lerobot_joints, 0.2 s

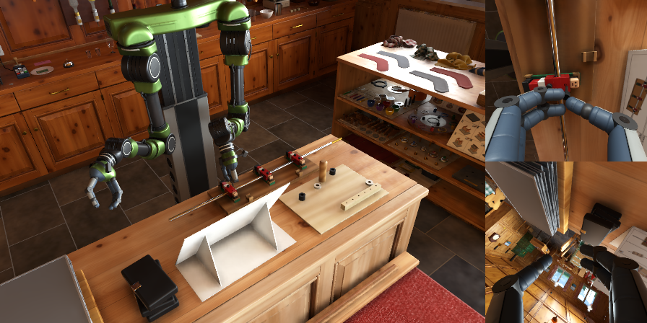R joints 50 -10 136 0 -38 -144, 434 -557 1146, 77 -32 -55, -9 80 -60, 41, tips 0 -30 145, 12 29 147, -12 29 147. L joints -45 3 118 -23 -87 -149, 412 -54 980, 0 0 -100, 99 -16 0, 0, tips 0 8 129, 12 -11 131, -12 -7 130. Torso joints 690. Base. Camera 1503 -664 1967, -69 43 -58, 56 83 -6
{"right_j1.pos": 49.8, "right_j2.pos": -10.2, "right_j3.pos": 136.3, "right_j4.pos": 0.4, "right_j5.pos": -38.1, "right_j6.pos": -144.5, "right_grip.pos": 33, "right_thumb_x.pos": 0.0, "right_thumb_y.pos": -29.8, "right_thumb_z.pos": 145.4, "right_index_x.pos": 11.5, "right_index_y.pos": 28.7, "right_index_z.pos": 146.5, "right_middle_x.pos": -11.5, "right_middle_y.pos": 28.6, "right_middle_z.pos": 146.6, "left_j1.pos": -45.4, "left_j2.pos": 2.9, "left_j3.pos": 118.1, "left_j4.pos": -22.7, "left_j5.pos": -87.0, "left_j6.pos": -149.5, "left_grip.pos": 0, "left_thumb_x.pos": 0.0, "left_thumb_y.pos": 8.1, "left_thumb_z.pos": 129.3, "left_index_x.pos": 11.5, "left_index_y.pos": -10.8, "left_index_z.pos": 131.0, "left_middle_x.pos": -11.5, "left_middle_y.pos": -7.0, "left_middle_z.pos": 130.0, "t1.pos": 689.9, "forward.pos": 0.0, "left.pos": 0.0, "turn_left.pos": 0.0}

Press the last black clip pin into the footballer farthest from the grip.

{"right_j1.pos": 49.9, "right_j2.pos": -10.2, "right_j3.pos": 136.3, "right_j4.pos": 0.5, "right_j5.pos": -38.1, "right_j6.pos": -144.5, "right_grip.pos": 33, "right_thumb_x.pos": 0.0, "right_thumb_y.pos": -30.2, "right_thumb_z.pos": 145.9, "right_index_x.pos": 11.5, "right_index_y.pos": 28.5, "right_index_z.pos": 147.0, "right_middle_x.pos": -11.5, "right_middle_y.pos": 28.4, "right_middle_z.pos": 147.1, "left_j1.pos": -46.2, "left_j2.pos": 2.9, "left_j3.pos": 117.6, "left_j4.pos": -22.6, "left_j5.pos": -86.8, "left_j6.pos": -148.8, "left_grip.pos": 0, "left_thumb_x.pos": 0.0, "left_thumb_y.pos": 6.3, "left_thumb_z.pos": 128.2, "left_index_x.pos": 11.5, "left_index_y.pos": -8.2, "left_index_z.pos": 129.8, "left_middle_x.pos": -11.5, "left_middle_y.pos": -7.7, "left_middle_z.pos": 129.8, "t1.pos": 689.9, "forward.pos": 0.0, "left.pos": -0.2, "turn_left.pos": 0.0}
